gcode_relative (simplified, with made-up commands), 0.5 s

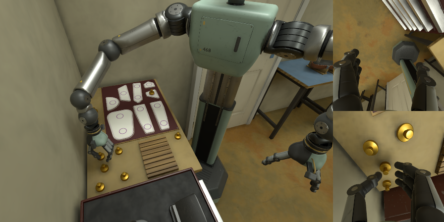R 595 -335 927, 12 19 -97, -57 81 9, 29, tips 0 -25 145, 23 22 146, 0 23 147, -23 23 147. L 380 382 1115, -1 0 -100, 0 -100 0, 126, tips 0 76 145, 23 -74 147, 0 -74 147, -23 -74 147. Base. Camera 866 166 1676, -64 -37 -67, -51 86 2

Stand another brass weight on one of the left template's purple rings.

T1 G91 G1 X11.1 Y2.6 Z-17.2
T2 G91 G1 X-0.3 Y0.3 Z0.0
